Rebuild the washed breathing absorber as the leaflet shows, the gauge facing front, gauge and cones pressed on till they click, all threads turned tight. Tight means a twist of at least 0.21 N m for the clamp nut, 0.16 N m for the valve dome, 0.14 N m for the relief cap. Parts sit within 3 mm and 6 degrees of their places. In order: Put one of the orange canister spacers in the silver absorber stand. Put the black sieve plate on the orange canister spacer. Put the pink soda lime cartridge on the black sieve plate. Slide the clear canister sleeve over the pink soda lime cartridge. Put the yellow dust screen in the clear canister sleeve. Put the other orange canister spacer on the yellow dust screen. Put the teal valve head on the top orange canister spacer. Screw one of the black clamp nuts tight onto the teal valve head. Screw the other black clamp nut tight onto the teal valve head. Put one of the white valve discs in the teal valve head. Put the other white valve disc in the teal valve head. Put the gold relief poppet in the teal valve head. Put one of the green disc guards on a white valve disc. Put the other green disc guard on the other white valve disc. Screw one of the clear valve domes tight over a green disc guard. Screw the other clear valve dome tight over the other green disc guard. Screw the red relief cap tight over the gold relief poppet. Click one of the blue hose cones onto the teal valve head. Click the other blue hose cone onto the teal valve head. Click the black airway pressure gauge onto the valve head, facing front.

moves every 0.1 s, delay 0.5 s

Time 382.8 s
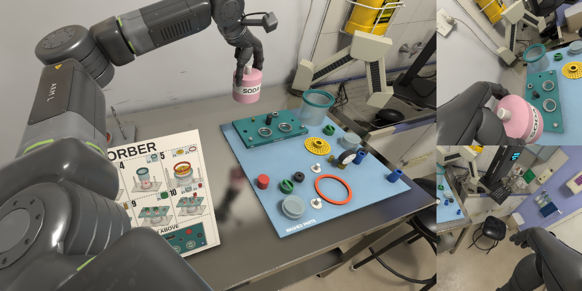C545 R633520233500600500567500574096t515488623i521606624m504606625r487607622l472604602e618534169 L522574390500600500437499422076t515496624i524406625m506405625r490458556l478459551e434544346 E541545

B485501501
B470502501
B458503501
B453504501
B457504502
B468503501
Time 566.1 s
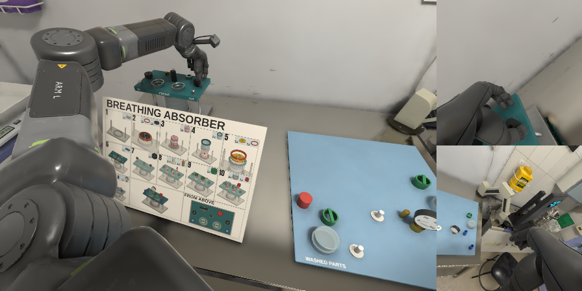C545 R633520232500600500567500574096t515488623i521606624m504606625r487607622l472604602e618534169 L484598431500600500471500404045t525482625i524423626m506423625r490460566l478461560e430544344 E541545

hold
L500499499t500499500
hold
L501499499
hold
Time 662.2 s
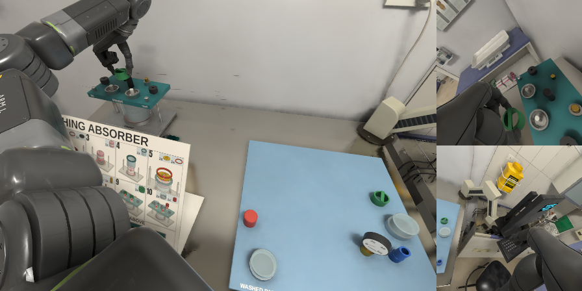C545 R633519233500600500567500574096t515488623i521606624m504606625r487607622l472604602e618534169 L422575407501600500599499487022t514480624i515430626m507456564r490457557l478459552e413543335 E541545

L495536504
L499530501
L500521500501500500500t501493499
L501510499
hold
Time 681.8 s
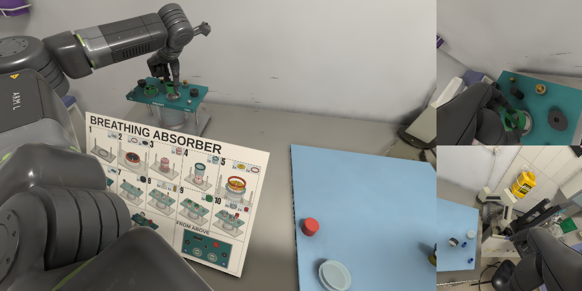C545 R633519233500600500567500574096t515488623i521606624m504606625r487607622l472604602e618534169 L462589406500600500563500422022t516480624i515431626m507456565r490458557l478459553e416545337 E541545

L499503500
L499504500500500501500
L500504500
L500504499
L500504499
L500504499
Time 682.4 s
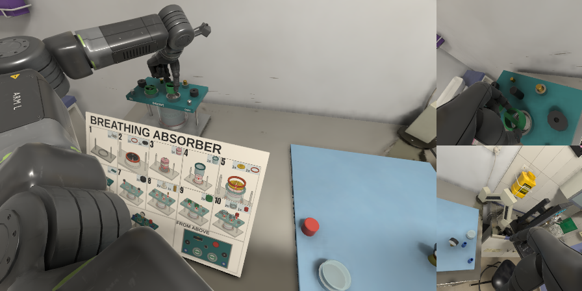C545 R633519233500600500567500574096t515488623i521606624m504606625r487607622l472604602e618534169 L462589406499600500564501423022t516480624i515431626m507456565r490458557l478459553e416545337 E541545

L500504500
L500504500
L500505499
L500505499
L500504499
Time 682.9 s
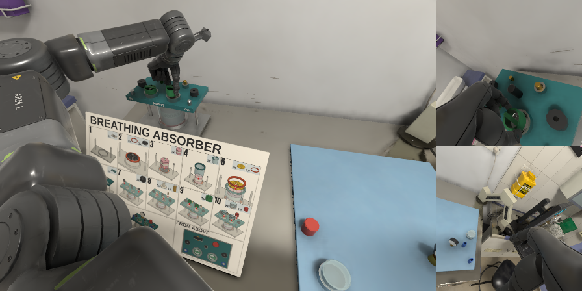C545 R633519233500600500567500574096t515488623i521606624m504606625r487607622l472604602e618534169 L462592406498600500563501423022t516480624i515431626m507456565r490458557l478459553e416546337 E541545

hold
hold
hold
Lt501493499i500507498
hold
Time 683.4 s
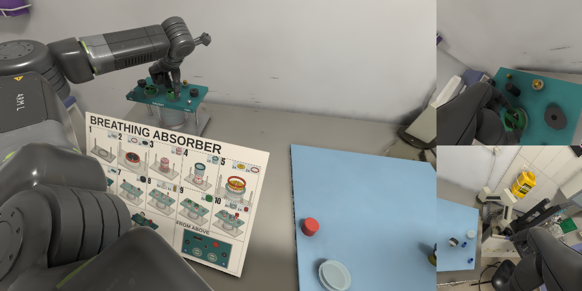C545 R633519233500600500567500574096t515488623i521606624m504606625r487607622l472604602e618534169 L462595406498600500564501423022t516480624i515431626m507456565r490458557l478459553e416546337 E541545

Lt501495500i500505499
Lt500499500i501501500
L501499500500501500500t500501500i501499501
Li501498500
L500496499500500500500t499502500i500498500
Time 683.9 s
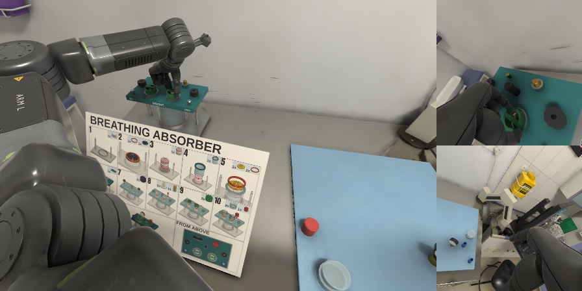C545 R633519233500600500567500574096t515488623i521606624m504606625r487607622l472604602e618534169 L462595406498600500564501423022t516480624i515431625m507456565r490458557l478459553e416546337 E541545

L500487499t500503500i500498500
L504478497500501500500t500507500i500492500m500500502r500500502l500500502
L516474491500505500500t500511500i500487500m500501505l500501504
L529478485500510500500t500515500i500483500m500501507r500501506e507490503
L539492480500514501500t500515500i500484500r500500504l500500503e509490504
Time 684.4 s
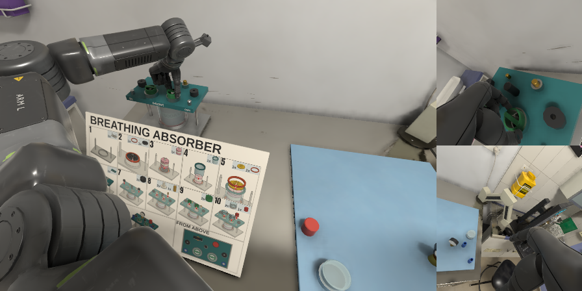C545 R633519233500600500567500574096t515488623i521606624m504606625r487607622l472604602e618534169 L462595406499600500563501422025t516482624i515429626m507456565r490458557l478459553e416546337 E541545

L545505476500516501500t500509500m499500505r499500504l500500502e510493505
L547511475500517500500t500503500e512494506
L547511475500517499500r500500502l500500501
L547511476499517499500l501500501
L547511475499517500500r500501501
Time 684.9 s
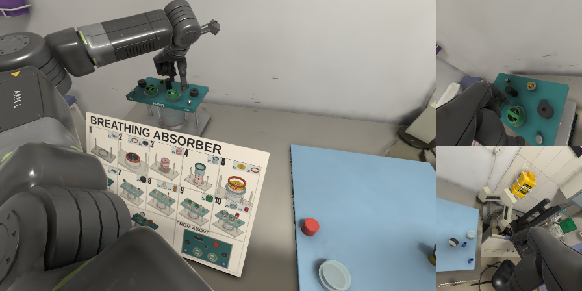C545 R633519233500600500567500574096t515488623i521606624m504606625r487607622l472604602e618534169 L470585401499600501555501416046t516496625i515413626m507457570r490459561l478460556e417544338 E541545

L547511475500517500500r500501501
L546511476500517499500l500501501e525491508
L546511476500517499500
L546510475500517500500r500500501
L547510475499517500500
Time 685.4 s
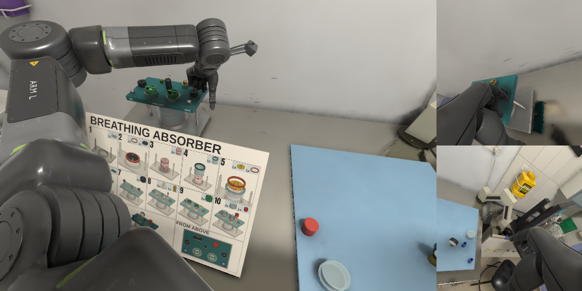C545 R633519233500600500567500574096t515488623i521606624m504606625r487607622l472604602e618534169 L495591388498600501526501403055t516501625i515406626m506457574r490459565l478460558e425540341 E541545

L546511476499517499500
L546511476500517499500e534496505
L546511475500517499500
L546510476500517500500
L546511476500517500500
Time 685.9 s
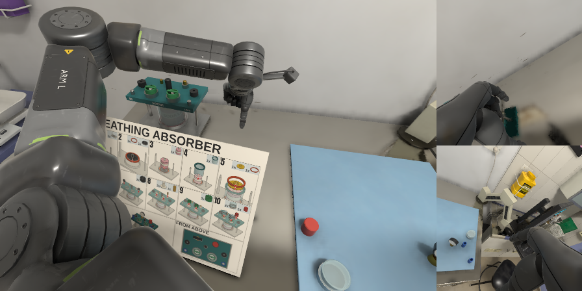C545 R633519233500600500567500574096t515488623i521606624m504606625r487607622l472604602e618534169 L520597374498600501494501400055t516501625i515406626m506457574r490460566l478461559e439537346 E541545

L546510475500517499500e537502500
L544511476500517499500e536502498
L539512479500515499500e533505497
L531515483500511499500
L518516490500506499500
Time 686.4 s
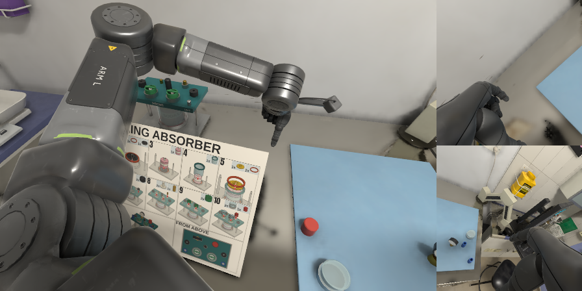C545 R633519233500600500567500574096t515488623i521606624m504606625r487607622l472604602e618534169 L546604361498600501463501407055t516501625i515406626m506457574r490460566l478461559e458536349 E541545

L506515496
L499509499
L498502500
hold
hold
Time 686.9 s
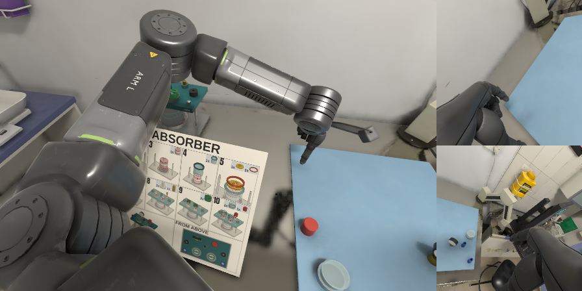C545 R633519233500600500567500574096t515488623i521606624m504606625r487607622l472604602e617534170 L566611349499600502441501420055t516501625i515406626m506457574r490460566l478461559e477539347 E541545

hold
hold
L497499500
hold
hold
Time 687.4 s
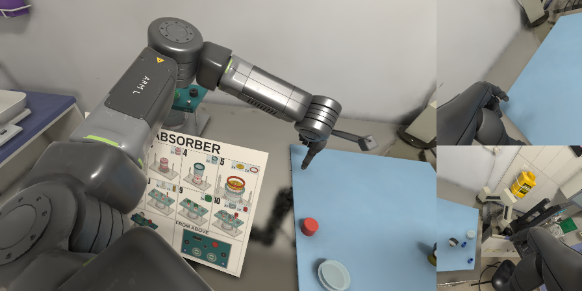C545 R633519233500600500567500574096t515488623i521606624m504606625r487607622l472604602e618534169 L567615349500600501440501420055t516501625i515406626m506457574r490460566l478461559e479541347 E541545

hold
B501498498
B506489490
B512476478
B518463468
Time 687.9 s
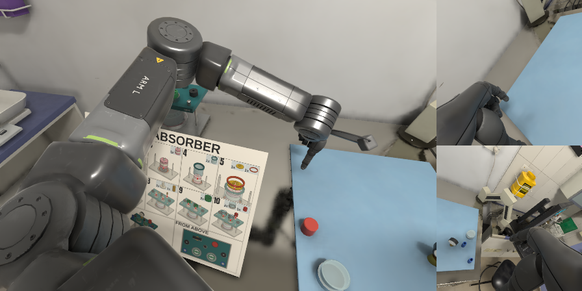C545 R633519233500600500567500574096t515488623i521606624m504606625r487607622l472604602e617534169 L567615349500600501440501420055t516501625i515406626m506457574r490460566l478461559e479541347 E541545

B520459464
B519462467
B514472476
B506487489
hold
hold
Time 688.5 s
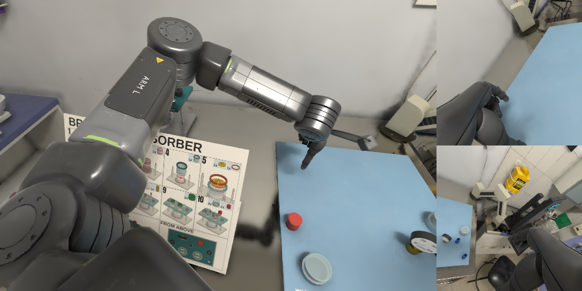C545 R633518232501600500567500574096t515488623i521606624m504606625r487607622l472604602e621534168 L568614348501600501440501420055t516501625i515406626m506457574r490460566l478461559e482541346 E541545

hold
hold
hold
hold
hold
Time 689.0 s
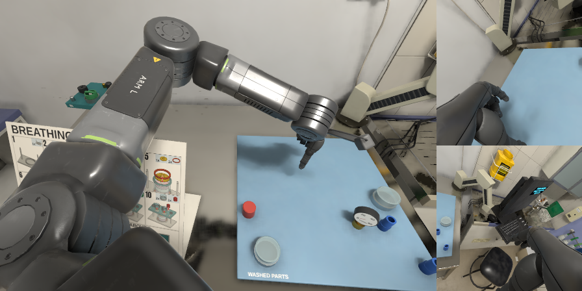C545 R630519233500600501567500574096t515488623i521606624m504606625r487607622l472604602e614533171 L565615350499600502440501420055t516501625i515406626m506457574r490460566l478461559e474541349 E541545

hold
hold
hold
L502491498
R501500499 L507483495500501500500
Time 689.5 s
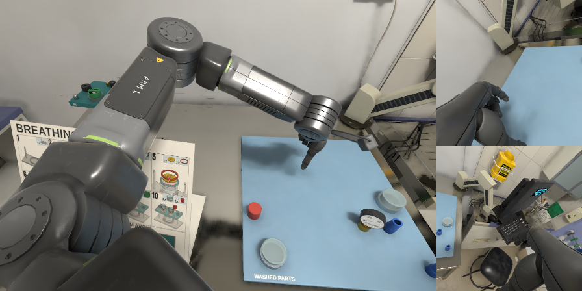C545 R633519233500600500567500574096t515488623i521606624m504606625r487607622l472604602e617534170 L567615349499600501440501420055t516501625i515406626m506457574r490460566l478461559e478541348 E541545

L520485489500506500500
L533493482500512500500
L540500478500515500500e532501490
L543502477500515500500
L543502477500515499500
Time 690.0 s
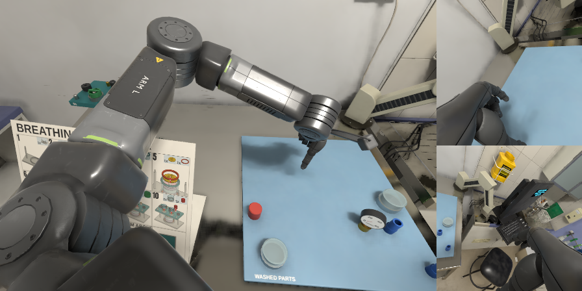C545 R633519233500600500567500574096t515488623i521606624m504606625r487607622l472604602e618534169 L568614349500600501440501420055t516501625i515406626m506457574r490460566l478461559e479541347 E541545

L543502476499515499500
L543502477499515499500e534510483
L543503477500515499500e535511480
L542502477500515499500e535513478
L540504478500514499500e534514476
